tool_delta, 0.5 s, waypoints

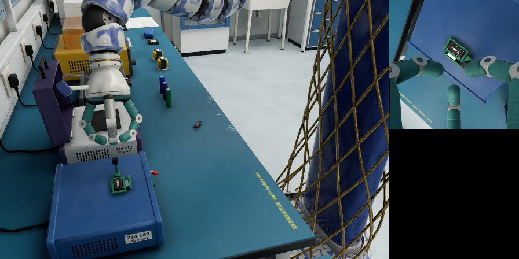R -166 370 585, 8 90 -43, -24 44 87, 30, tips 0 -23 132, 20 11 132, -20 11 132. Camera 1328, 0 50 87, 100 1 0

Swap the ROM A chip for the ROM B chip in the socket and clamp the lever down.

R500488559500500501495t500503500i498499500m502499500
